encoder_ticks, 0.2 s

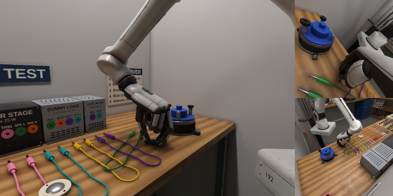R joints 30 36 95 -42 103 135, 424 -276 821, 0 0 -100, -97 23 0, 17, tips 21 47 176, 33 84 178, 9 87 178, -14 61 79, -31 60 72. Torso joints 465. Base. Camera 422 260 1038, 4 -99 -14, -100 -4 0
2387,2453,3130,1569,3222,3585,17,21,47,176,33,84,178,9,87,178,-14,61,79,-31,60,72,465,0,0,2048

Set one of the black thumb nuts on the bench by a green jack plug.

2387,2453,3128,1568,3224,3582,3,21,50,176,33,83,178,9,85,177,-14,61,79,-31,59,72,465,0,0,2048
